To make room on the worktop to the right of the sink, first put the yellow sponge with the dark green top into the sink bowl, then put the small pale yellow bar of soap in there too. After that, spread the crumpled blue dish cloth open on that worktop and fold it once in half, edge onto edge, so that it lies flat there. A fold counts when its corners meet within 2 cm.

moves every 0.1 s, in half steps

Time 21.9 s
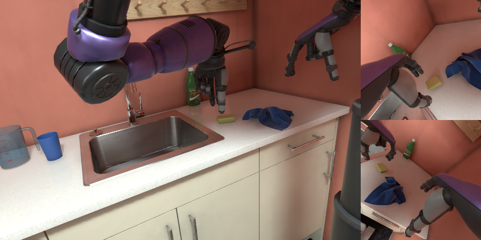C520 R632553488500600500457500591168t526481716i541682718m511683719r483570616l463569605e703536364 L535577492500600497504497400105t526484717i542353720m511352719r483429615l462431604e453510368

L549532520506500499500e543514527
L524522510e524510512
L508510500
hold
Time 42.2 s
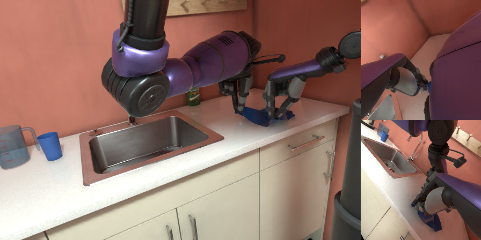C520 R585581463480596518429473565000t527569719i542587720m511589720r483575598l461573589e723526352 L557582500499599514499514401000t526434719i542415719m511415718r483426598l462427589e472521368

R449430523494498492500e441558626 L441422531503520497500r499499499
R438424520494496490500 L433418529501518496500
R428422516492494492500 L428418526499516498500
R425418513492494492500 L425416523499516498500e421426530
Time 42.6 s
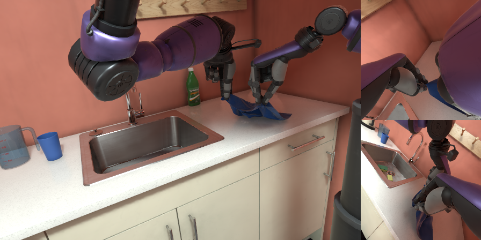C520 R572565467486598513426481565000t527569719i542587720m511589720r483575598l461573589e709536370 L543566506501599514486514402000t525434719i542415719m511415718r482425598l461427589e456510372

R425416513492494492500 L425414521500516498500e424424527
R424418515492494492500 L425416523499514498500e430424524
R427424513492496492500 L431422520499512498500e441430523
R436430511494496492500 L438428518498512500500
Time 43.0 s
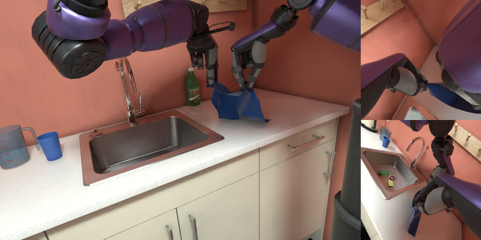C520 R557549470492599507424490564000t527570719i542588720m511589720r483575598l461573589e682541386 L528550511503599514475515404000t525434719i542415719m511416718r482425598l461427589e440495374

R440436508495496495500e389496603 L445436515500512500500
R445438507495496495500e411488622 L447438516500510500500
R446440510493496494500e422480635 L447440516500510500500
R446442512493496494500e434470645 L449440516499510498500
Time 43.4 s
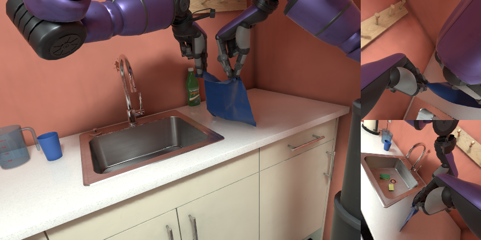C520 R545537472497600503422496562000t527570719i542588720m511589720r483575598l461573589e663540407 L517537515504599514467514407000t525434719i542415719m511416718r482425598l461427589e430484375

R450446511495496497500e446464647 L449444514499508498500
R459452509495496497500e459460634 L458450511500508500500
R470464505e471462610 L470464505500506500500
R481474504496498501500e483468580 L483474504
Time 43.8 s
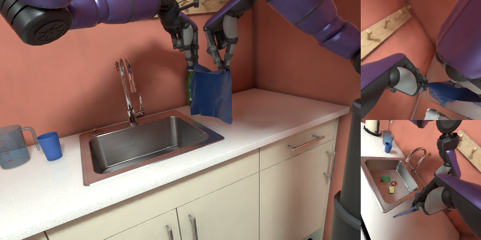C520 R537528474501600501421500561000t527570719i542588720m511589720r483575598l461573589e655532432 L508528518506599513462515409000t525434719i542415719m511416718r482425598l461427589e425475375

R492488500e494482544 L492490500
hold
R502502499500500502500
L503498497
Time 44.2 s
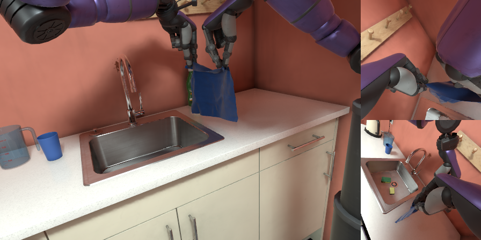C520 R537527474501600500420500560000t527570719i542588720m511589720r483575598l461573589e655531437 L508527518506599513462514409000t525434719i542415719m511416718r482425598l461427589e424474375

R501500496
hold
hold
R501498496
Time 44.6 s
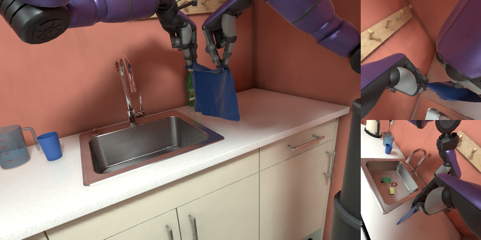C520 R536527474500600500420500560000t527570719i542588720m511589720r483575598l461573589e655531437 L508527518506599513462514408000t525434719i542415719m511416718r482425598l461427589e424474375

hold
hold
hold
hold
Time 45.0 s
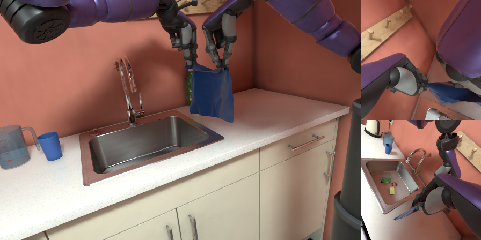C520 R536527474500600500420500560000t527570719i542588720m511589720r483575598l461573589e655531436 L508527518506599513462514408000t525434719i542415719m511416718r482425598l461427589e424474375

hold
hold
hold
hold
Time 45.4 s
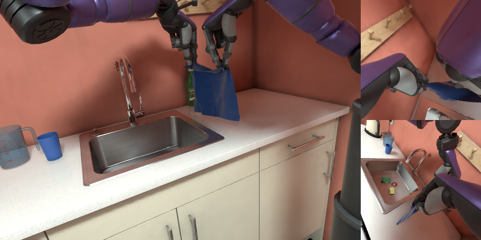C520 R536527474500600500420500560000t527570719i542588720m511589720r483575598l461573589e655531436 L508527518506599513462514408000t525434719i542415719m511416718r482425598l461427589e424474375

hold
hold
hold
hold
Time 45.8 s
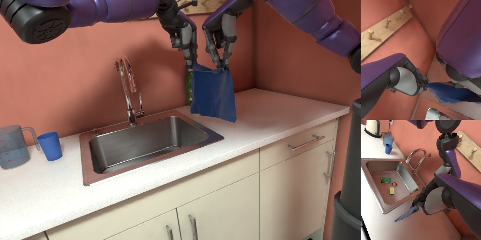C520 R536527474500600500420500560000t527570719i542588720m511589720r483575598l461573589e655531436 L508527518506599513462514408000t525434719i542415719m511416718r482425598l461427589e424474375

hold
hold
hold
hold
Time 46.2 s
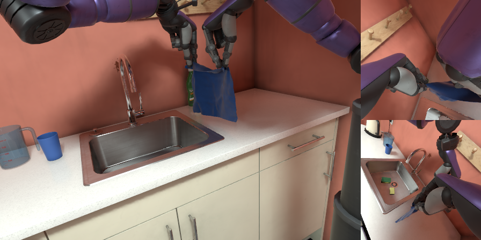C520 R536527474500600500420500560000t527570719i542588720m511589720r483575598l461573589e655531436 L508527518506599513462514408000t525434719i542415719m511416718r482425598l461427589e424474375

hold
hold
hold
hold
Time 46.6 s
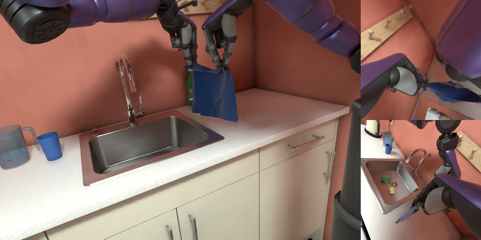C520 R536527474500600500420500560000t527570719i542588720m511589720r483575598l461573589e655531436 L508527518506599513462514408000t525434719i542415719m511416718r482425598l461427589e424474375

hold
hold
hold
hold
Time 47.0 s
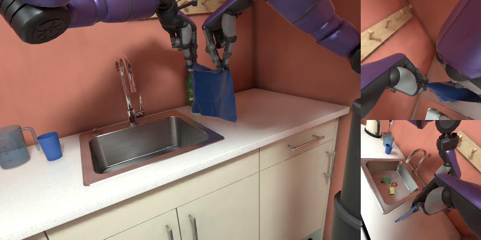C520 R536527474500600500420500560000t527570719i542588720m511589720r483575598l461573589e655531436 L508527518506599513462514408000t525434719i542415719m511416718r482425598l461427589e424474375

hold
hold
hold
hold
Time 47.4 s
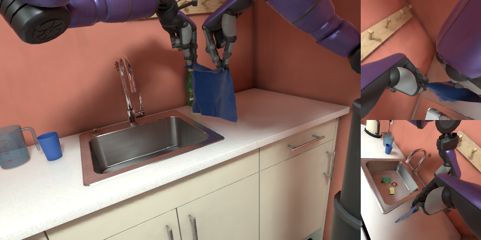C520 R536527474500600500420500560000t527570719i542588720m511589720r483575598l461573589e655531436 L508527518506599513462514408000t525434719i542415719m511416718r482425598l461427589e424474375

hold
hold
hold
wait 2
R504510499500502500500e506494518 L506506499500502500500
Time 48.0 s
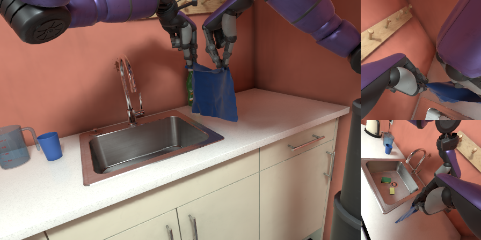C520 R536527474500600500420500560000t527570719i542588720m511589720r483575598l461573589e655531436 L508527518506599513462514408000t525434719i542415719m511416718r482425598l461427589e424474375

R510522500500506498500e520494527 L510516502
R517538506502508499500e541490545 L517530506
R520548509502512499500e557482563 L524538512
R529562515503516497500e562484552 L533552516500502502500
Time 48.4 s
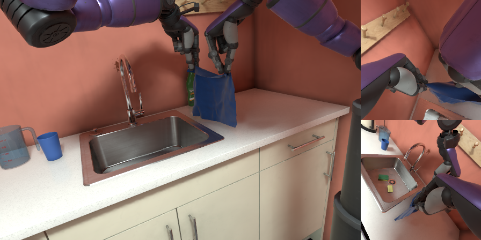C520 R539535475502600502424500565000t527570719i542588720m511589720r483575598l461573589e664530444 L510533520506599513461514409000t525434719i542415719m511416718r482425598l461427589e427477377

R538572520503520497500e552498515 L538562522501502502500
R546580523505526495500e545512484 L549572526502502500500
R553582527508530494500e539514474 L557578530502502500500
R556578532510534494500e531512473 L562576533504502501500
